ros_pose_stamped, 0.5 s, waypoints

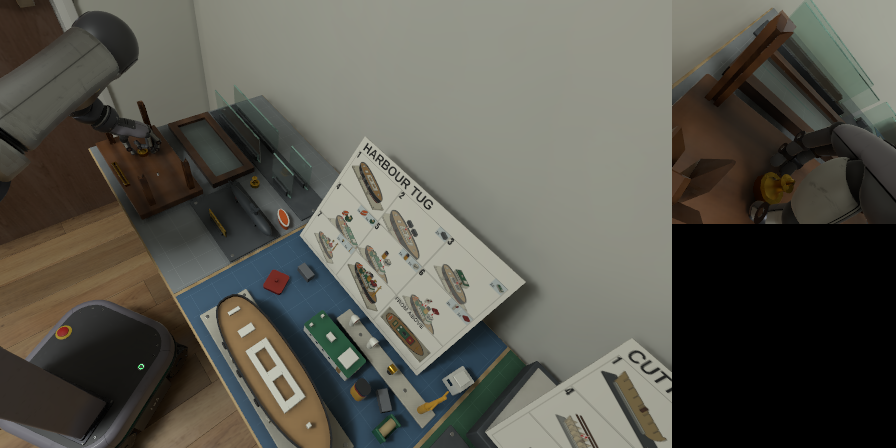R 463 -47 838, 0 0 -100, 68 -73 0, 34, tips 12 16 104, 20 62 106, 5 62 106, -8 34 56. Base. Camera -81 -680 1565, 60 9 -80, 34 -93 15
pose: {position: {x: 0.4629, y: -0.0474, z: 0.8384}, orientation: {x: 0.930, y: 0.367, z: 0.000, w: 0.000}}
gripper: {position: 0.0335}
thumb: {thumb_x: 0.0124, thumb_y: 0.0162, thumb_z: 0.1043}
index: {index_x: 0.0201, index_y: 0.0624, index_z: 0.1058}
middle: {middle_x: 0.0052, middle_y: 0.0623, middle_z: 0.1055}
ring: {ring_x: -0.0083, ring_y: 0.0338, ring_z: 0.0556}
base: {forward: 0.0000, left: 0.0000, turn_left: 0.000}

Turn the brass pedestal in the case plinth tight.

pose: {position: {x: 0.4614, y: -0.0475, z: 0.8379}, orientation: {x: 0.790, y: 0.613, z: -0.001, w: 0.000}}
gripper: {position: 0.0342}
thumb: {thumb_x: 0.0123, thumb_y: 0.0158, thumb_z: 0.1042}
index: {index_x: 0.0201, index_y: 0.0623, index_z: 0.1059}
middle: {middle_x: 0.0052, middle_y: 0.0624, middle_z: 0.1051}
ring: {ring_x: -0.0083, ring_y: 0.0338, ring_z: 0.0554}
base: {forward: 0.0002, left: 0.0005, turn_left: 0.000}
